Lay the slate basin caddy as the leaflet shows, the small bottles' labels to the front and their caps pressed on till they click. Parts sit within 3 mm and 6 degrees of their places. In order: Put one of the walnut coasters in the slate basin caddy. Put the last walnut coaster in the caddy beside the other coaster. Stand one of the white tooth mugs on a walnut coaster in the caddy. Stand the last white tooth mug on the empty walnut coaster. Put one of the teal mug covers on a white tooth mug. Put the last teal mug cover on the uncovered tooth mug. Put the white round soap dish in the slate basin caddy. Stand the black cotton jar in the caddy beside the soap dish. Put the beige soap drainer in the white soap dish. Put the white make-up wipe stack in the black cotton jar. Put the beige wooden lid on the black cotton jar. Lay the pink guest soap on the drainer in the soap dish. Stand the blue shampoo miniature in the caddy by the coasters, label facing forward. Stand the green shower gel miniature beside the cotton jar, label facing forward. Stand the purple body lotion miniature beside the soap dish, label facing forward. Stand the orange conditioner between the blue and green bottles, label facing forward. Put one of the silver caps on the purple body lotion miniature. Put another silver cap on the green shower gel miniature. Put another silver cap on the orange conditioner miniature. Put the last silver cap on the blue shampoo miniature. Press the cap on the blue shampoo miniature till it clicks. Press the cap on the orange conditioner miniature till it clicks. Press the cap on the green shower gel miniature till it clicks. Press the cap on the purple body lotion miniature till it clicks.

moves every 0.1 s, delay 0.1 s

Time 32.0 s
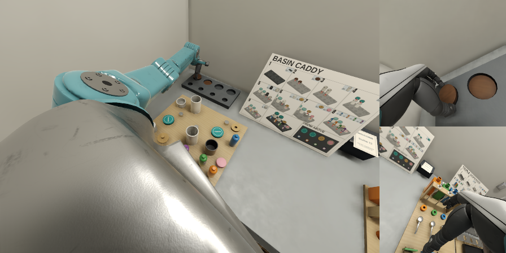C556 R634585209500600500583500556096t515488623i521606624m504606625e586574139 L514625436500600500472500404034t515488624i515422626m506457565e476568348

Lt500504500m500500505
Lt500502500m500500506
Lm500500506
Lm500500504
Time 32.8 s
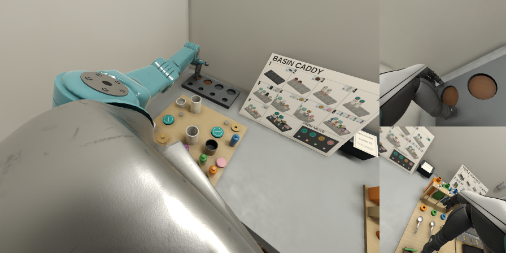C556 R634585209500600500583500556096t515488623i521606624m504606625e586574139 L514625436500600500472500404041t515492624i515415626m506457574e476568348

L500490499
L500483497500501500500
L501482492500507500500
L502484486500514500500
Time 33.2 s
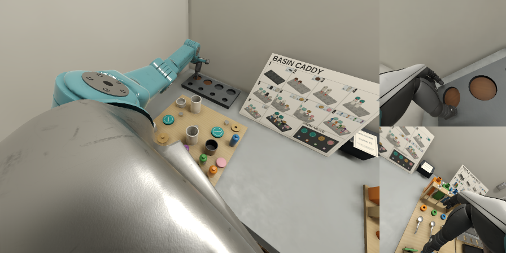C556 R634585209500600500583500556096t515488623i521606624m504606625e586574139 L514621436500600500472500404041t515492624i515415626m506457574e474569348

L503485480500519500500
L505485474499520500500
L506484468499520500500
L507484462500519500500
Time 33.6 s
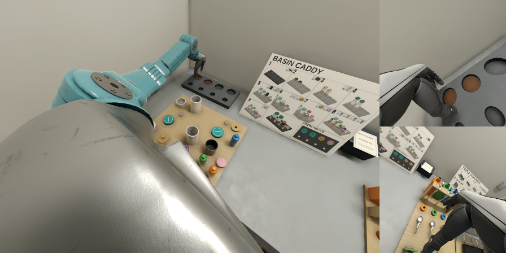C556 R634585209500600500583500556096t515488623i521606624m504606625e586574139 L515615428500600500450500414041t515492624i515415626m506457574e463572347

L508484457500519500500
L508485455499518500500
L508486459499518500500
L507488463499519500500
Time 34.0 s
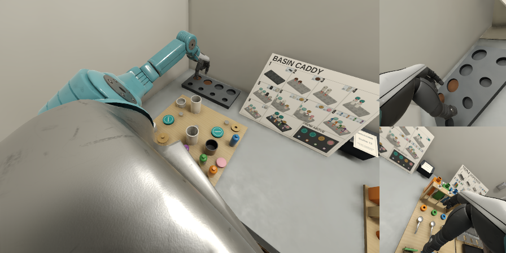C556 R634585209500600500583500556096t515488623i521606624m504606625e586574139 L519608411500600501428501431041t515492624i515415626m506457574e451574344

L506489465499520500500
L506490465499520500500
L506490466499519500500
L506489466499519500500
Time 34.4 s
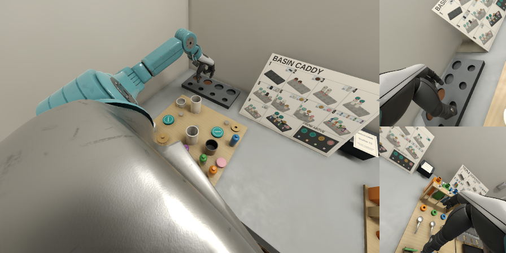C556 R634585209500600500583500556096t515488623i521606624m504606625e586574139 L521603395500600501411500454041t515492624i515415626m506457574e444573343

L507489466499520500500
L506489466499520500500
L506490466499519500500
L506489465499519500500
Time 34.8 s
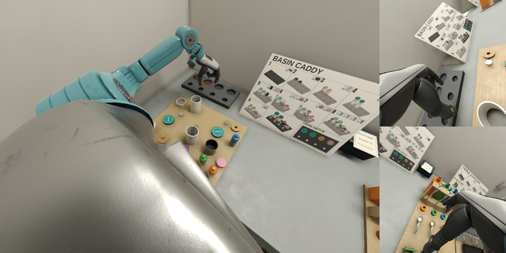C556 R634585209500600500583500556096t515488623i521606624m504606625e586574139 L524598381500600501402500481041t515492624i515415626m506457574e442571343

L506489465499520500500
L507489466500520500500
L507490466500519500500
L506490466499519500500
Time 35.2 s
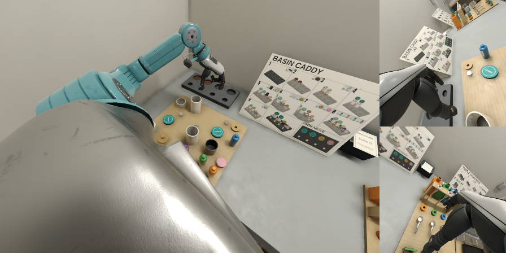C556 R634585209500600500583500556096t515488623i521606624m504606625e586574139 L527594366500600501400500509041t515492624i515415626m506457574e442571344

L506489466499519500500
L506489466499520500500
L506489466500520500500
L506490467500519500500
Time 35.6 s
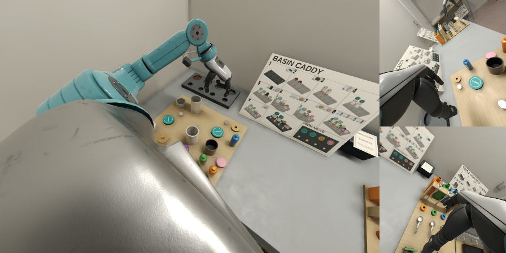C556 R634585209500600500583500556096t515488623i521606624m504606625e586574139 L529589351500600501407500537041t515492624i515415626m506457574e446571345

L505492472499515500500
L504494479499512500500
L502496488
hold
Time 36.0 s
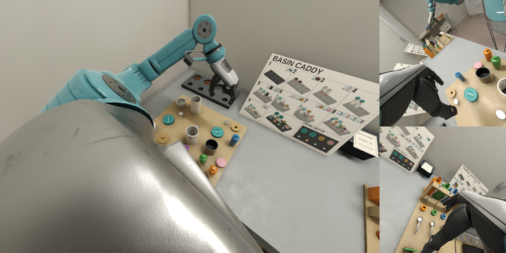C556 R634585209500600500583500556096t515488623i521606624m504606625e586574139 L531586339500600501418500558041t515492624i515415626m506457574e452571346

L500500500
L500500501500500500500
hold
Lt500502500i501497500m500500504
Lt500508501i503490501m499498521
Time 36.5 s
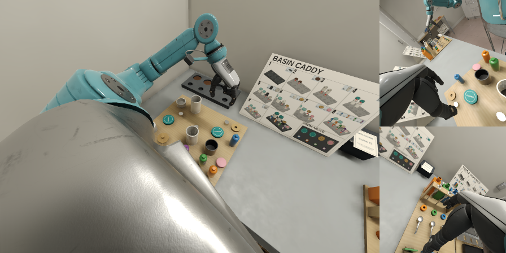C556 R634585209500600500583500556096t515488623i521606624m504606625e586574139 L531585338500600501419500559041t515492624i515415626m506457574e453571346

Lt500515500i505486500m498477542
Lt500517498i505486499m498445545
Lt500512498i504489498m499446530
Lm500458510
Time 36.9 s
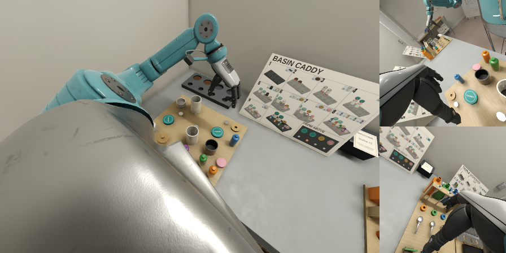C556 R634585209500600500583500556096t515488623i521606624m504606625e586574139 L531585338500600501419500559081t515508624i520399625m504424622e453571346

Lm500480500
hold
hold
L494504495t500498501i500502501m500503500
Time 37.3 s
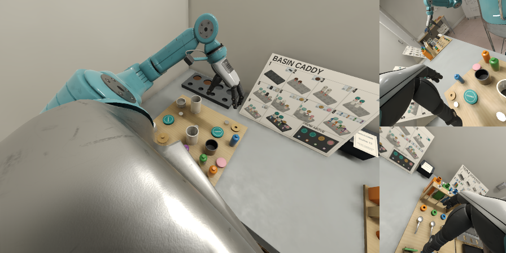C556 R634585209500600500583500556096t515488623i521606624m504606625e586574139 L531585338500600501419500559096t515512623i521394624m504394625e453571346

L486508489t500492501i500508501m500510500
L475513483t500489501i500511501m500513500
L467518477t500487501i500513500m500512500e459503483
L462521473t500490501i500511500m500506500e456509476
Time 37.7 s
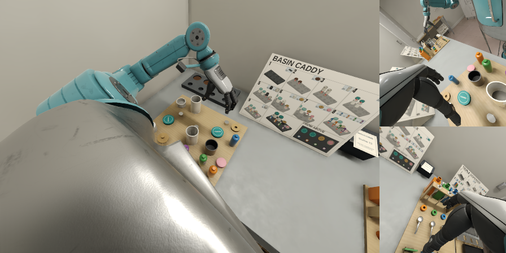C556 R634585209500600500583500556096t515488623i521606624m504606625e586574139 L526588334500600501419500559089t515507624i521402626m504402625e445571344

L461523473i500505500m500505500e458514469
L462525474t500498499i500503500m500504500e463521462
L466525477499500501500t500499498m500504500
L476522484t500505499i500503500m500502500
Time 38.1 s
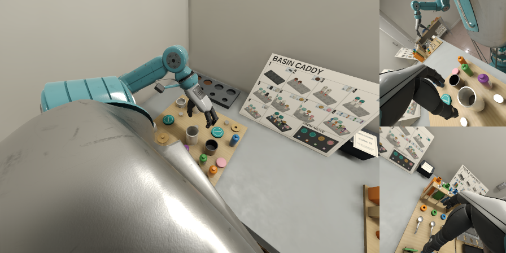C556 R634586209500600500583500556096t515488623i521606624m504606625e586574139 L508599322501600501419500559069t515496625i521412625m504411625e427578331

L488517492t500498500i500505500m500503500
L496510497t500498500i500499500m500501500
L499504499i500501500
Lt500501499i500497500m500499500
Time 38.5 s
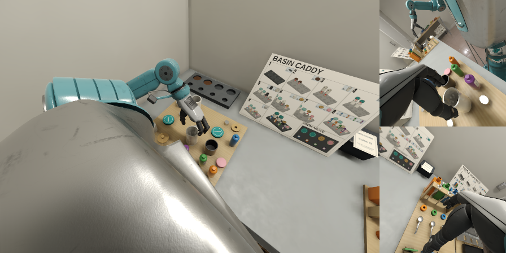C556 R634586209500600500583500556096t515488623i521606624m504606625e586574139 L503605318500600500419500559066t515496625i521415625m504414625e421582321

Lt500501500i499500500
Lt500499500i500499500
Le507511494
Le514523488
Le518527485
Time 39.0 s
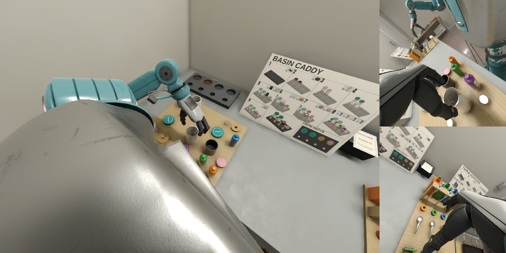C556 R634585209500600500583499556096t515488623i521606624m504606625e586574139 L503605319500600500419500559066t515494625i521413625m504413625e422584320

Le520526486
Le516519489
hold
hold
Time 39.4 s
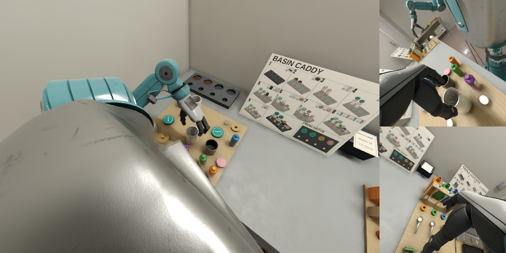C556 R634586209500600500583500556096t515488623i521606624m504606625e586574139 L503605318500600500419500559066t515494625i521413625m504413625e430594314

hold
L500506500
L500512500e492497496
L499516500e487493497
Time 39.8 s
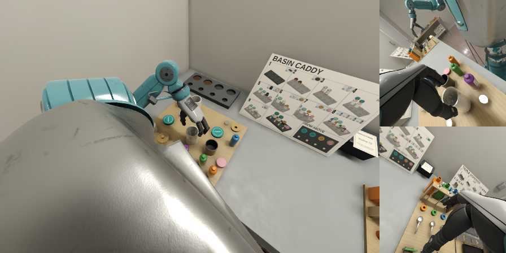C556 R634586209500600500583500556096t515488623i521606624m504606625e586574139 L503607319500600500419500559066t515494625i521413625m504413625e430595314

L499517501t500498500i500503500m500503500e489495496
L500516501t500496500i500505500m500505500
L500513500m500505500
L500508500t500496500i500505500m500505500
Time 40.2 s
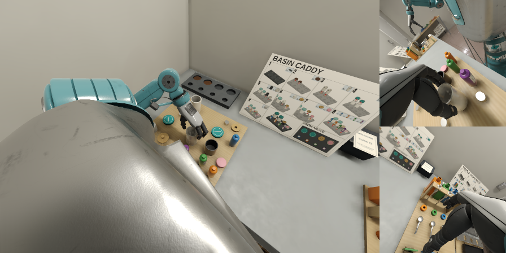C556 R634585209500600500583500556096t515488623i521606624m504606625e586574139 L503614319500600500419500559060t515492625i521417625m504416625e426593312

Lt500496500i500505500m500505500
Lt500496500i500505500m500505500
L500499500500501500500t500496500i500505500m500505500
Lt500496500i500505500m500505500
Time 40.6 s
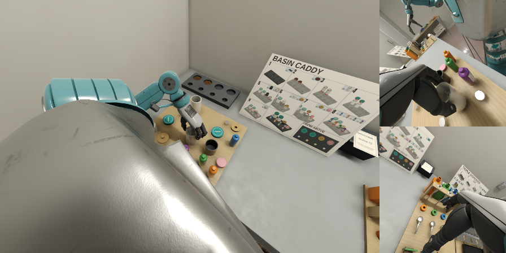C556 R634585209500600500583500556096t515488623i521606624m504606625e586574139 L503615319500600500419500559052t515488625i521421625m504421625e425593311

L500500500t500500499i500501500m499500500
Lt500492499i500504499m500501499
Lt501483498i500509499m500504499
L500498500t501477497i500513498m500507499
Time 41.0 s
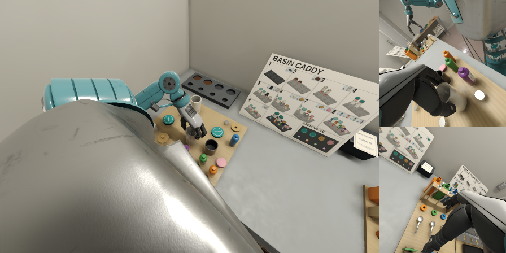C556 R634585209500600500583500556096t515488623i521606624m504606625e586574139 L503615319500600500420500560049t515487624i521423625m504423625e425593311

L500490500t501479497m500507499
L500480501t501478496i499516497m500509498
L502471506500499500500
L503466512500497500500
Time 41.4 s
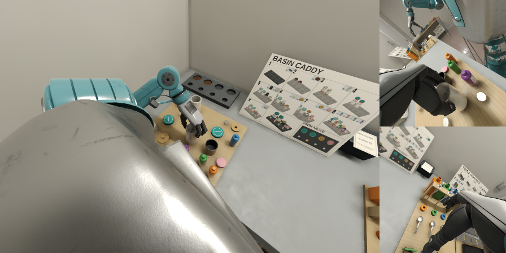C556 R634585209500600500583500556096t515488623i521606624m504606625e586574139 L503609319500600500420500560047t515485624i521424626m504424625e426592313

L505468520500491500500t502478496
L507474527500485500500
L510478536500481500500e511493517
L512481543500480500500e512491519
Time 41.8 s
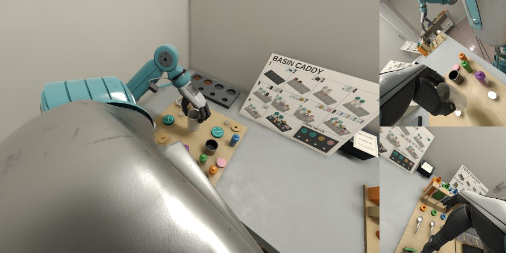C556 R634585209500600500583500556096t515488623i521606624m504606625e586574139 L505597329500600500411500546047t515486624i521424626m504424625e429588323

L513485547500481500500
L512488548500481500500
L512490547501481499500
L512492546501480499500
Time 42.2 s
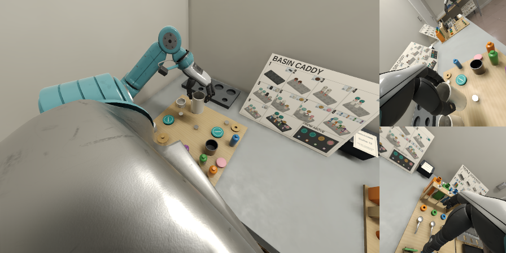C556 R634586209500600500583500556096t515488623i521606624m504606625e586574139 L511591348500600499402500519047t515486624i521424626m504424625e434583331

L512494545501480500500
L512497545501480500500
L512500545501481500500
L512502546501481500500
